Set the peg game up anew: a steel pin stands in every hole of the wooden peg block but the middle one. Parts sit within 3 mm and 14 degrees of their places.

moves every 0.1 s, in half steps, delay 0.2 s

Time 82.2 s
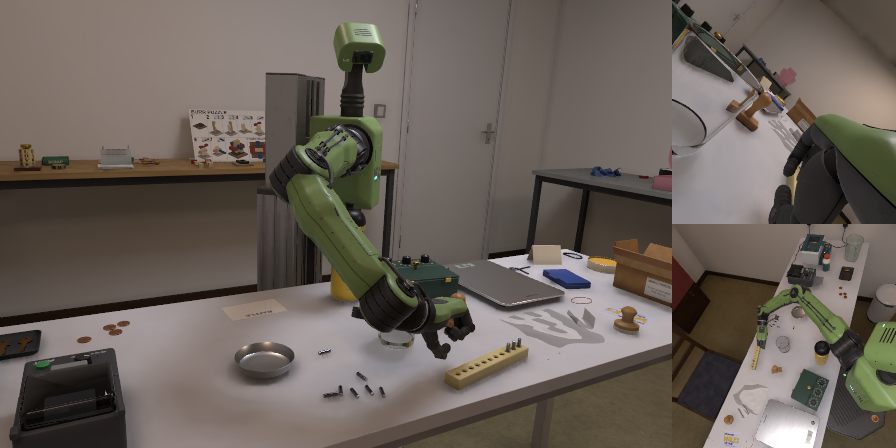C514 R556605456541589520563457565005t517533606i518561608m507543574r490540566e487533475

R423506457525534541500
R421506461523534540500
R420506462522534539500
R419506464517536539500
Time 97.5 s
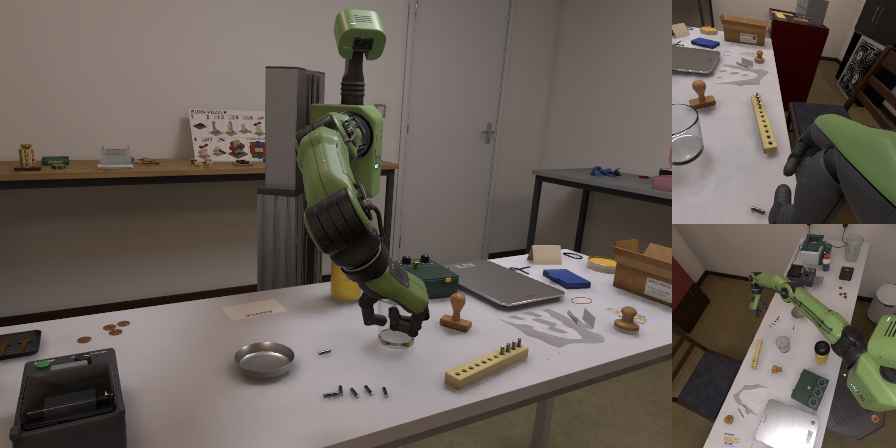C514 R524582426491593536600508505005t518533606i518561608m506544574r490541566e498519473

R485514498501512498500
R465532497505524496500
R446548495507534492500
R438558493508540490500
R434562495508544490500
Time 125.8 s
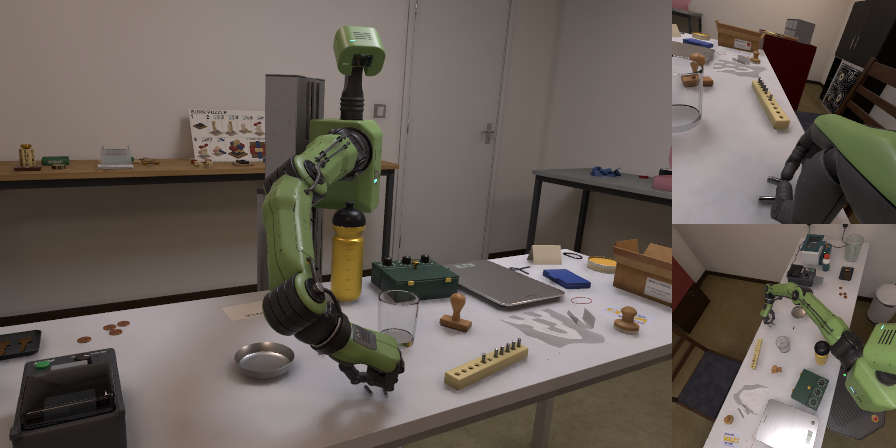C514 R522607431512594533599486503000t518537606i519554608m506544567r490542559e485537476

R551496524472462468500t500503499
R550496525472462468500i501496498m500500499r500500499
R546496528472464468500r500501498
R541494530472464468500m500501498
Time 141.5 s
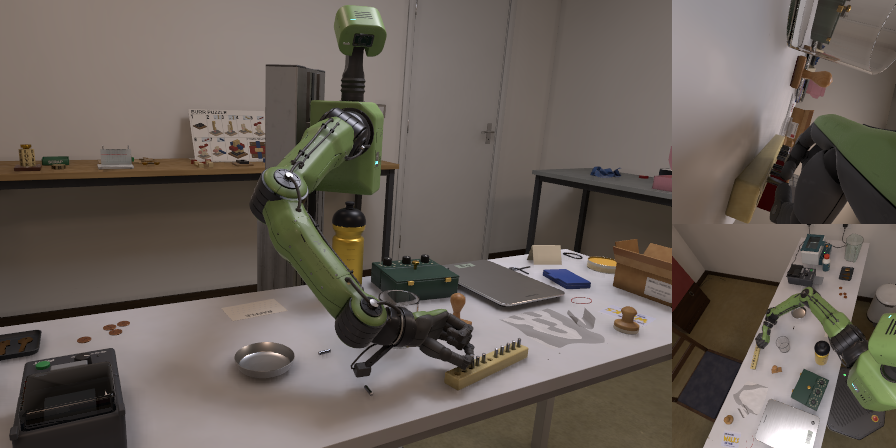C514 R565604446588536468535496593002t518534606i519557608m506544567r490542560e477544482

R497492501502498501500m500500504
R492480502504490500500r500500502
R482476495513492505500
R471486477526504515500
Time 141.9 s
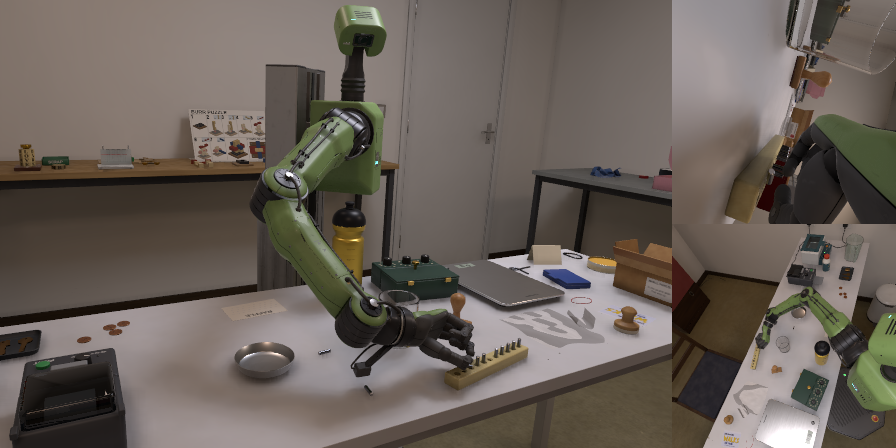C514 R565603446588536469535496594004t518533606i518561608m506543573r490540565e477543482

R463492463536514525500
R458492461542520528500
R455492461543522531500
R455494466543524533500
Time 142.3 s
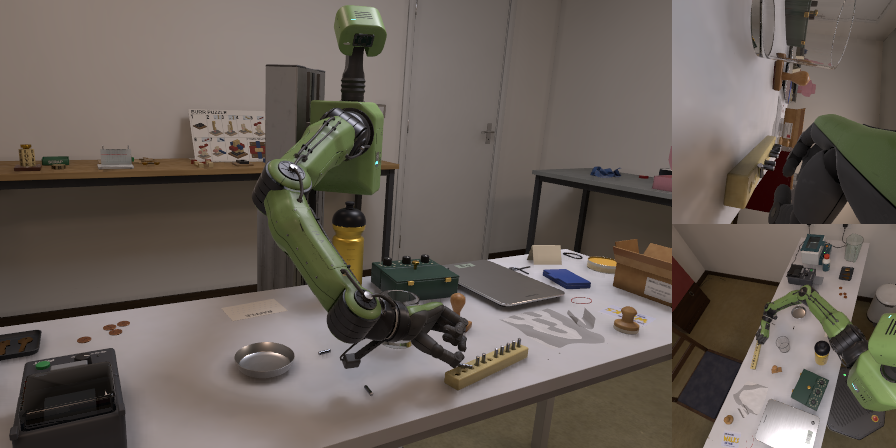C514 R559600442583550475537483591004t518533606i518561608m507543574r490540566e478539480

R456494468542526532500
R456494473542528532500
R456494476542528532500
R459492479539528533500
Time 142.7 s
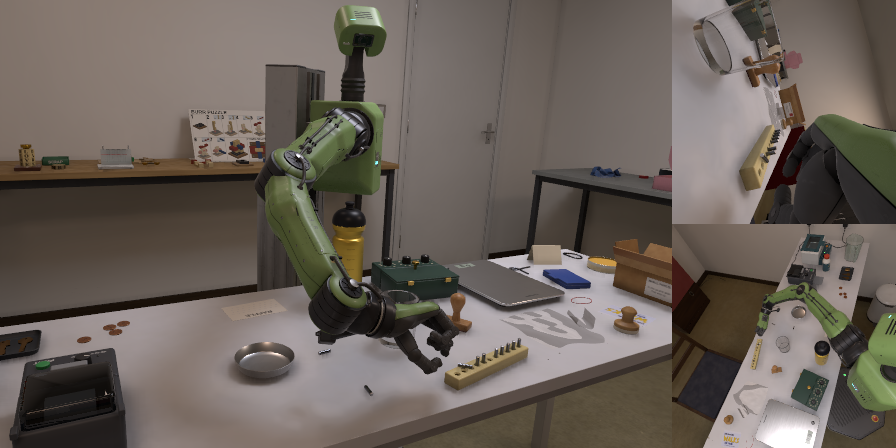C514 R548600435565574482558467575004t518533606i518561608m507543574r490540566e480534478

R458492481539530533500
R457492483537530532500
R458490486537532532500
R457488487537532532500
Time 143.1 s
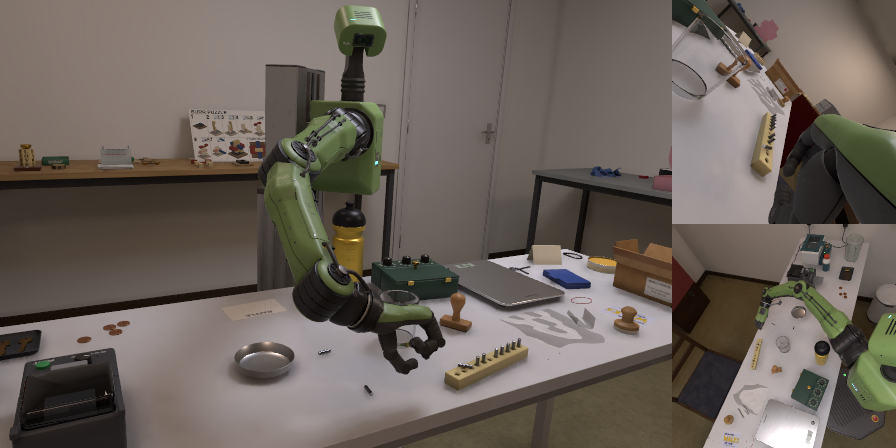C514 R538599430542591496580465549004t518533606i518561608m507543574r490540566e482530477

R455488491536532534500
R456488494536532534500
R455488498534532533500
R454488500533532532500
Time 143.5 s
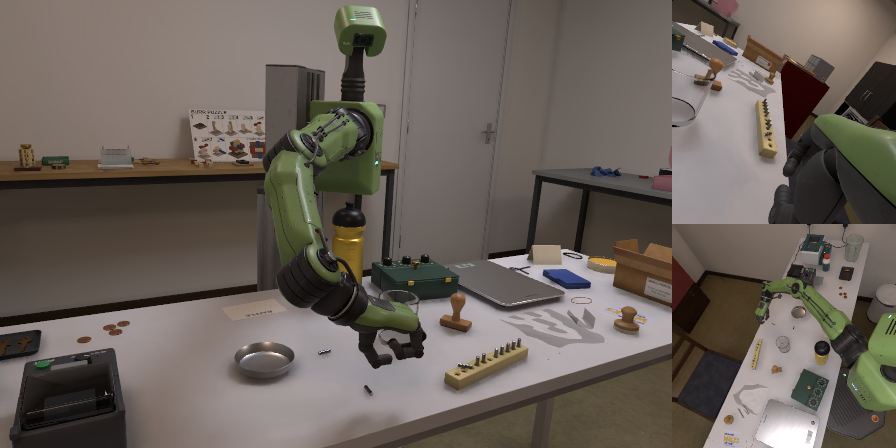C514 R528597428521597515595477520004t518533606i518561608m507543574r490540566e484526476

R461488501529528530500
R471490502521522523500
R483494502513514514500
R493496501506508506500
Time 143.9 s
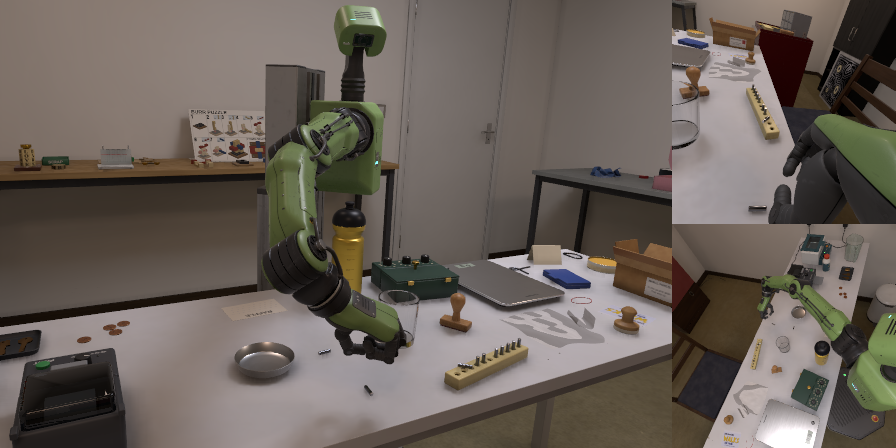C514 R517594429504593536600498494004t518533606i518561608m507543574r490540566e487524475

hold
hold
hold
R499506502
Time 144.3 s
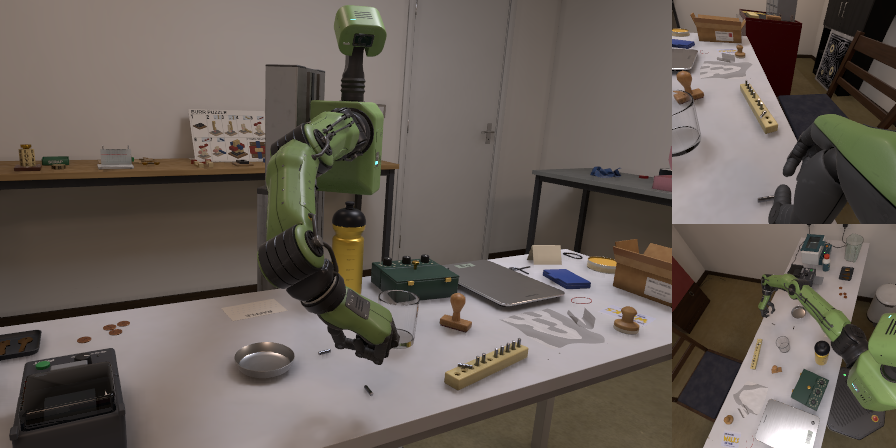C514 R515593429501591542599505487004t518533606i518561608m507543574r490540566e487523475

R499518502e500516500
R499534502e500532500
R500546500e500542500
R501550498e500544500
R501548498e500544500
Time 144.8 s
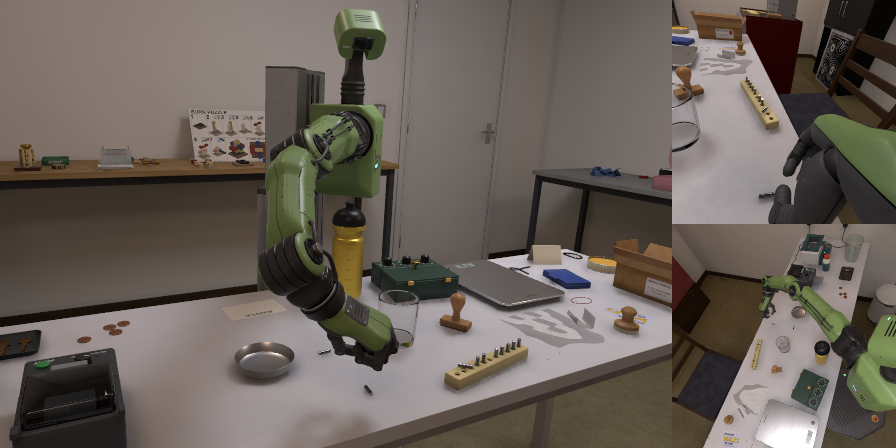C514 R515597429501591541599505487004t518533606i518561608m507543574r490540566e487527475

R500538500e503542499
R500522500e503530499
hold
hold
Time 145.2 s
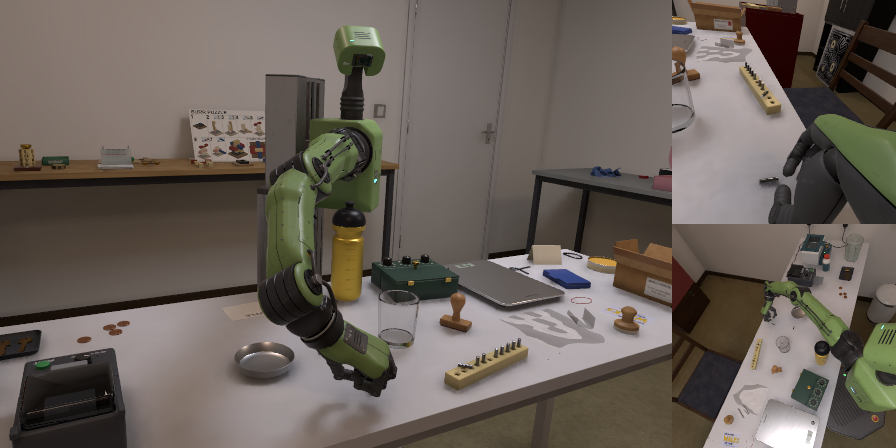C514 R515607429501591541599505487004t518533606i518561608m507543574r490540566e487537475

hold
hold
hold
R510510510503498499500
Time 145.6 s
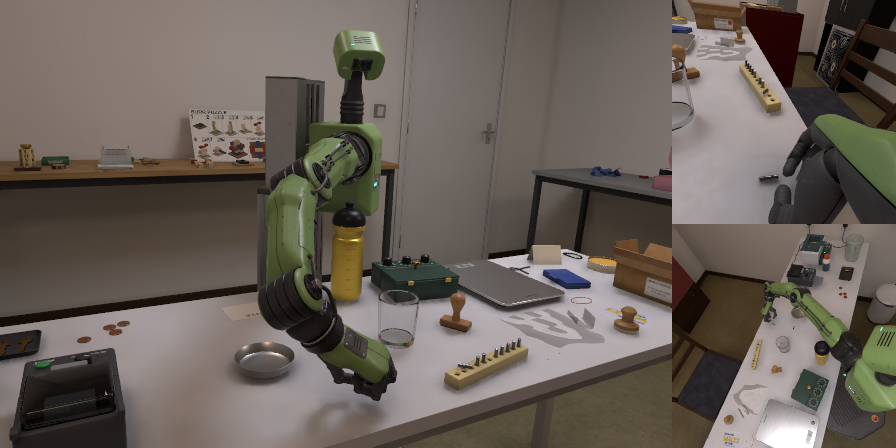C514 R515608429501591541599505487004t518533606i518561608m507543574r490540566e487538475

R518518521504496500500
R515524518
R509524509500500500500
R504520505498502499500
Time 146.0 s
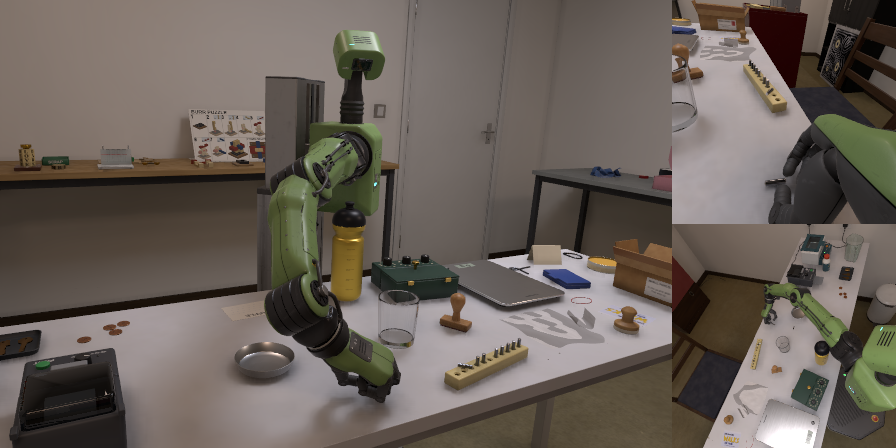C514 R517611432500590543599505489004t518533606i518561608m507543574r490540566e487538475

R502514501
hold
R500504500
hold
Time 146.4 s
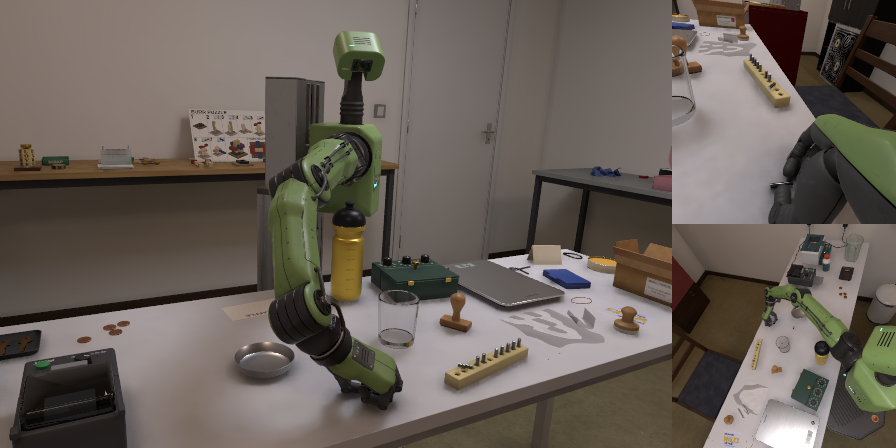C514 R518614433501591542599505488004t518533606i519560607m507543574r490540566e487539475

Ri499501501
Rt500504500i500497501
Rt500505500i500496501
hold
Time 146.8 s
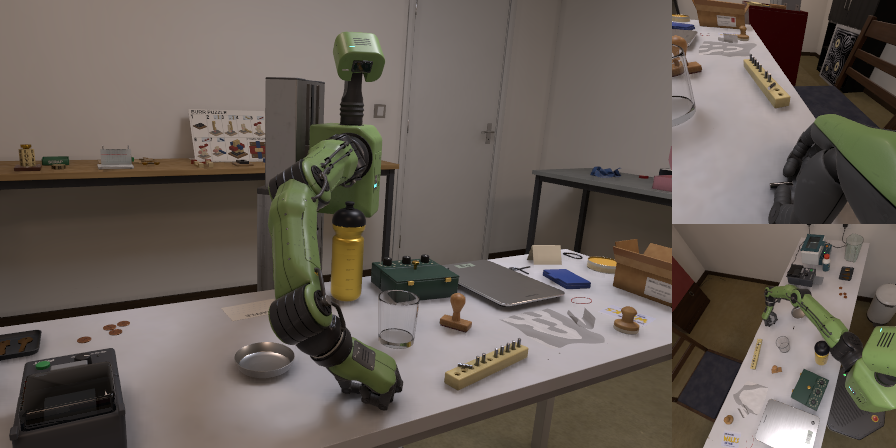C514 R518614433501591542599505489004t518533606i518560607m507543574r490540566e487539475

Ri500496501
Ri500496501
Rt500497500i500501501
Rt500500498i500499499m500500499r500500499
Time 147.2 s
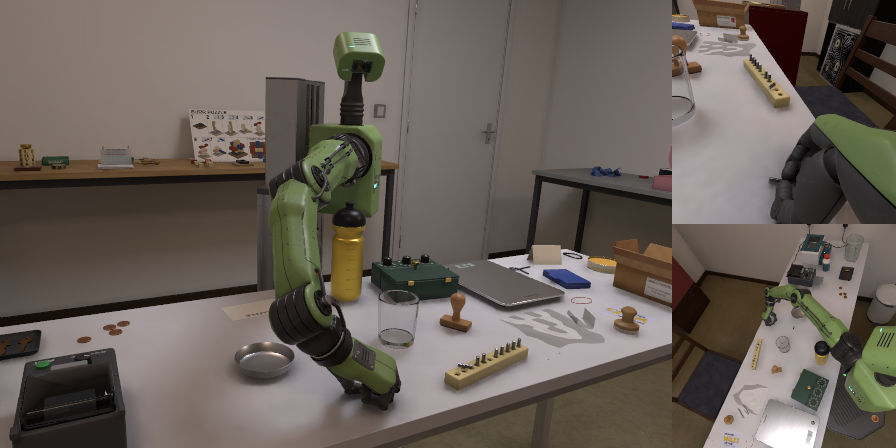C514 R518614433501591542599504489000t518538606i519555607m507543574r490540566e487539475

Rt500502498m500500497r500500497
Rt500504499i500497499
Rm500500497r500500497
Rm500500497r500500497
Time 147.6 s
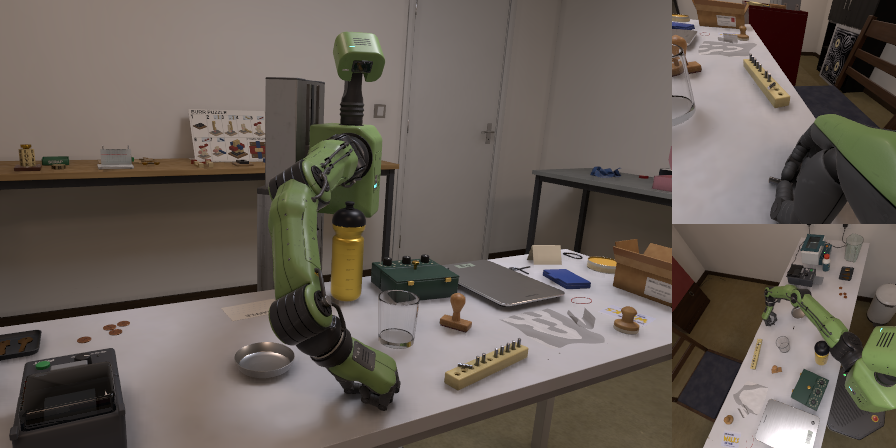C514 R518615433501591542599505488000t518537605i519554607m507544572r490541564e487539475

Rm500500497
R497502501499500502500m500500497r500500497
Rm500500497
hold
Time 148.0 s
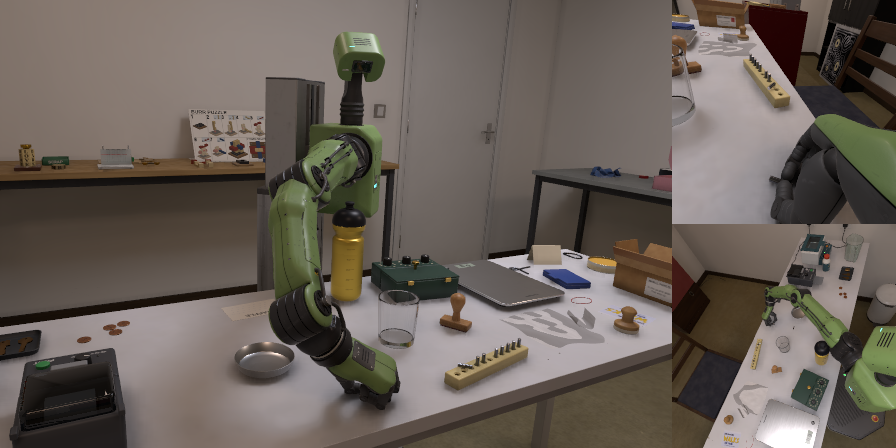C514 R518614433501591542599505488000t518538606i519554607m507544568r490541561e487539475

R500494500500500500500i501497499m500501498r500501498
R500486500503498499500
R509478500500494496500t500502499r500501499
R522474498497488494500t500501499i500498499m500500501r500501501
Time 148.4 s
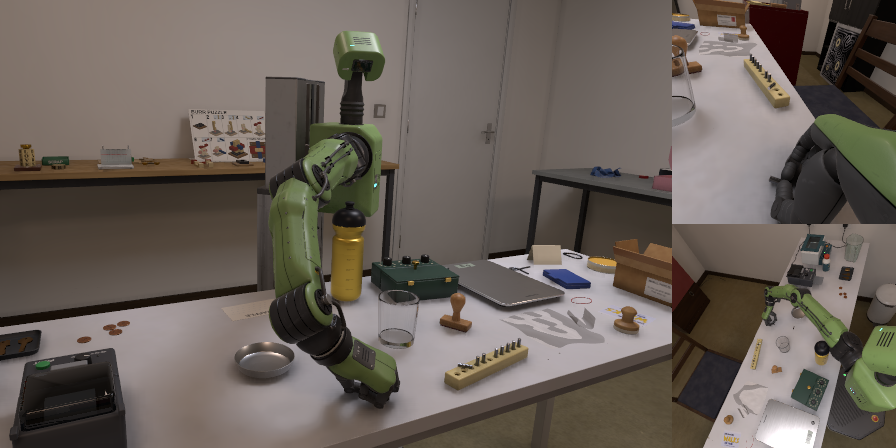C514 R518614432500591542599505489000t518538606i519554607m507544565r490541558e487539475

R541472496488476489500r500500502
R558472495477468483500m500499502
R563472498473462478500
R559472501472462475500
